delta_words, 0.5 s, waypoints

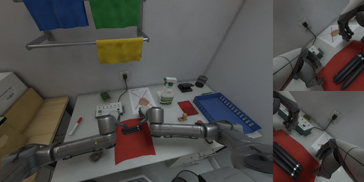R 47 638 391, -1 100 3, -34 -3 94, 33, tips 15 26 134, 24 75 135, 6 76 135, -11 76 132. L -132 634 354, -1 100 4, 6 4 -100, 34, tips 14 -25 134, 25 -76 135, 7 -76 135, -11 -76 131. Base. Head -11 43. Camera 1413, 0 68 73, 100 0 0

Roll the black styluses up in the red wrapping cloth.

R left 2 open 1t500500500i500500500m500500500r500500500 L right 0 tipaway 0t500500500i500500500m500500500r500500500 B500500500
